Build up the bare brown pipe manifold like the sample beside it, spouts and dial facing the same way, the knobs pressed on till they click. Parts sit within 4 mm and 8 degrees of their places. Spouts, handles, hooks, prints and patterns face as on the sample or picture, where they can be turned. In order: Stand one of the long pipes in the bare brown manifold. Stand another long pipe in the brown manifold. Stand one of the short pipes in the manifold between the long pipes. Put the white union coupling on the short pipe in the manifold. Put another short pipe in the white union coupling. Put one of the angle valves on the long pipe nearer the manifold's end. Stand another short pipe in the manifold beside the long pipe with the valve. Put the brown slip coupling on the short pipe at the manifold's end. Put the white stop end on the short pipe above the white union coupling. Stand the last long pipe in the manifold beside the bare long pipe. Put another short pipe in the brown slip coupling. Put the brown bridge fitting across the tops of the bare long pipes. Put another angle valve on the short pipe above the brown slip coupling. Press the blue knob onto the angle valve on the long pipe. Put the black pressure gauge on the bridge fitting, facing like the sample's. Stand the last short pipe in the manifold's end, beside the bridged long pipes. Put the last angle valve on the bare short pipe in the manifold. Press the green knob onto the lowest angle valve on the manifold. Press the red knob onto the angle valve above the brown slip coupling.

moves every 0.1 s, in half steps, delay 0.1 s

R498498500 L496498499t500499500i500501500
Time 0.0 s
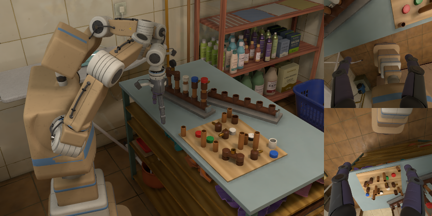C532 R490685546500600500476500597126t500426646i500574647e450618504 L489690621500600500524500403126t500575646i500426647e430626627

Lt500488500i500512500
Li500512500
R496498499 Lt500490500i500511500
Lt500493500i500511500
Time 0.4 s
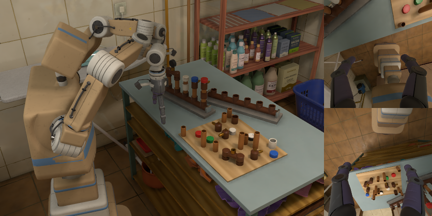C532 R490685546500600500476500597126t500426646i500574647e450618504 L489689621500600500524500403109t500563646i500437647e430626627

Lt500494500i500511500
Lt500495500i500511500
Lt500494500i500511500
Lt500493500i500511500
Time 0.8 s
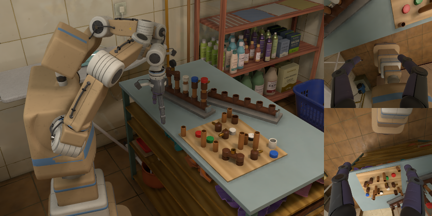C532 R490685546500600500476500597126t500426646i500574647e450618504 L489689621500600500524500403089t500556647i500450647e430626627

Lt500492500i500511500
Lt500492500i500512500
Lt500492500i500512500
Lt500492500i500506500
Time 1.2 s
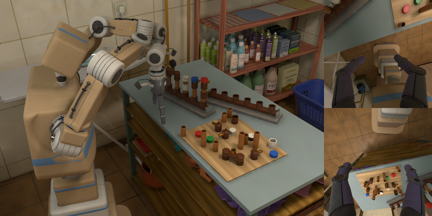C532 R490685546500600500476500597126t500426646i500574647e450618504 L489689621500600500524500403066t500546647i500464647e430626627

Lt500493500i500505500
Lt500489500i500504500
Lt500499499i500503499
Lt500487497i500522494
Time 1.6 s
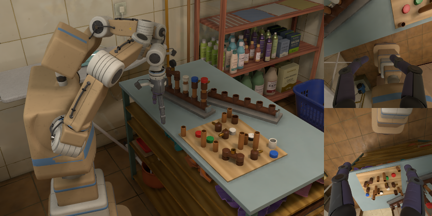C532 R490685546500600500476500597126t500426646i500574647e450618504 L489689621500600500524500403048t500535647i500470647e430626627

Lt500495500i500501500
Lt500484497i500518495
Lt500500501i500490502
hold
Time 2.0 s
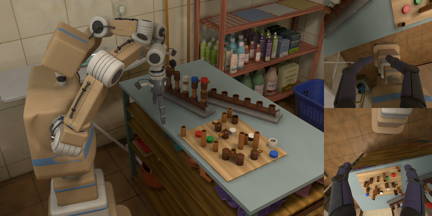C532 R490685546500600500476500597126t500426646i500574647e450618504 L489689621500600500524500403023t500524644i500483644e430626627

hold
Li500495501
Lt500501500
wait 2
L494496501
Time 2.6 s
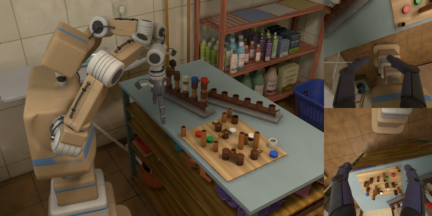C532 R490685546500600500476500597126t500426646i500574647e450618504 L489689621500600500524500403040t500529646i500472647e430626627

hold
L494498499
hold
hold
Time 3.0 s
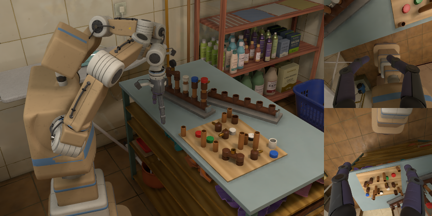C532 R490685546500600500476500597126t500426646i500574647e450618504 L488689621500600500524500403041t500529646i500472647e429626627

R498496500 L498496500
R496484499e515498506 L498486500e490480503
R496468499e523490507 L496470499e479454507
R496460499e517476508 L494456501e485450504
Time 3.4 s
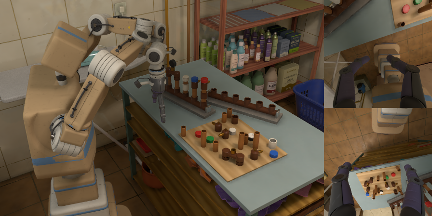C532 R490682546500600500476500597126t500426646i500574647e451617504 L488687621500600500524500403041t500529646i500472647e428624627

R496460499e507468507 L496456499e498460500
R498468500e503472506 L498468500e506474499
L498486500
hold
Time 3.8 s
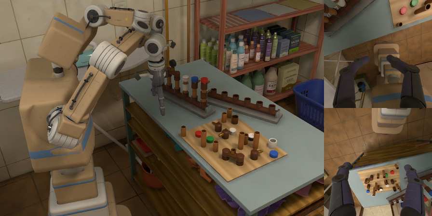C532 R490675546500600500476500597126t500426646i500574647e453611505 L488680621500600500524500403041t500529646i500472647e426614627

hold
hold
hold
hold
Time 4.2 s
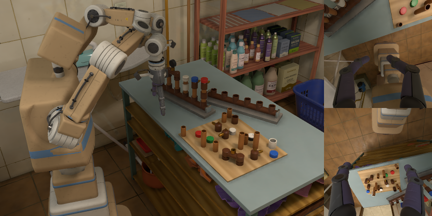C532 R490675546500600500476500597126t500426646i500574647e453611505 L488680621500600500524500403041t500529646i500472647e426614627

L498498500 B500501497
B501502491
B502504483
B502505476
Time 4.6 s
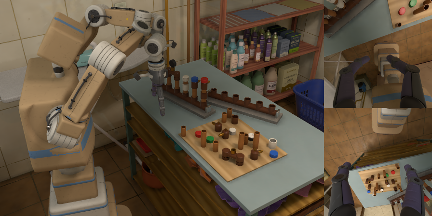C532 R490675545500600500478500598126t500426646i500574647e453611505 L489680620500600500522500402041t500529646i500472647e427614627

B503506470
B504508463
B505510456
B505511451
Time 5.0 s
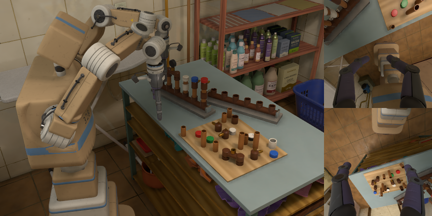C532 R489675538500600500488500599126t500426646i500574647e448611502 L496680613500600500512500401041t500529646i500472647e434614626

B505512444
B506513440
B507514435
B508515430
